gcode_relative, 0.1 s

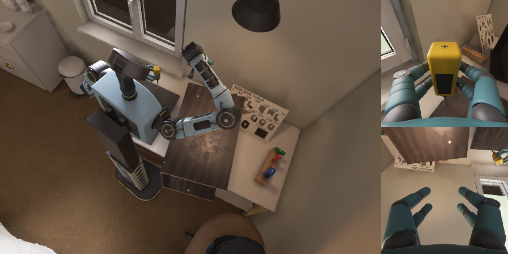R 403 -150 1459, 51 0 -86, -22 97 -13, 50, tips 19 -33 131, 19 33 131, -19 34 131, -19 -33 131. L 483 242 953, 76 -59 -27, -61 -79 0, 34, tips 19 26 130, 19 -25 131, -19 -25 130, -19 26 130. Base. Camera -291 -514 2448, 36 19 -91, 61 -79 8

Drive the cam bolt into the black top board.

T1 G91 G1 X-0.4 Y-0.2 Z0.1 A0.0 B0.0 C0.0 S50.2
T2 G91 G1 X-0.7 Y0.2 Z-0.4 A0.0 B0.0 C0.0 S19.8
